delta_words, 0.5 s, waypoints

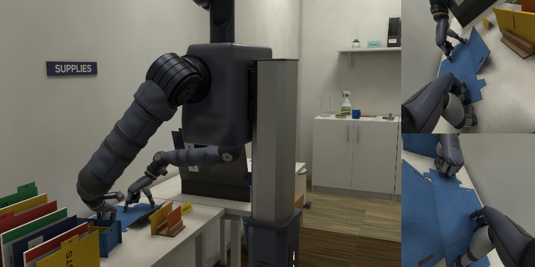R -264 564 1644, -2 100 0, -94 -2 -34, 74, tips 15 -16 121, 15 103 124, 6 44 74, -10 40 67, -22 39 60. L -337 581 1430, 0 100 0, -22 0 -98, 2, tips 17 -22 106, 20 -35 72, 6 -44 74, -10 -40 66, -21 -39 60. Base. Camera 577, 0 15 99, 100 1 0

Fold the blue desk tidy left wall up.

R right 4 down 15 ccw 1 close 15t495509502i501488503m500500500r500500501l500500500 L right 3 down 3 away 10 tipaway 0 open 1t500499500m500500500r500500500l500500500 B500500500
